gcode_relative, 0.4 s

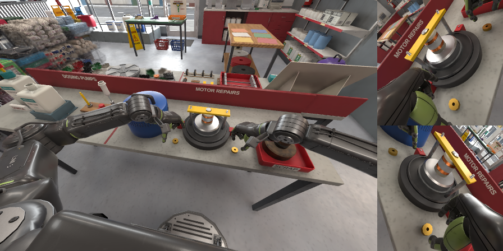R 446 -138 69, 0 1 -100, 81 58 0, 27, tips 15 18 124, 15 76 125, 6 43 75, -10 40 66, -21 39 60. L 444 147 74, 0 0 -100, -82 57 0, 71, tips 15 12 123, 15 -105 124, 6 -43 77, -10 -40 66, -22 -39 59. Base. Camera 100 15 522, 66 13 -74, 19 -98 0

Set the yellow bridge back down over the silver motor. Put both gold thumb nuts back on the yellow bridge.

T1 G91 G1 X0.6 Y1.0 Z-10.0 A0.0 B0.0 C0.0 S26.4
T2 G91 G1 X-0.1 Y-0.1 Z-3.0 A0.0 B0.0 C0.0 S54.6
T2 M100 (thumb) -0.1 -16.4 1.9
T2 M100 (index) 0.1 17.1 2.0
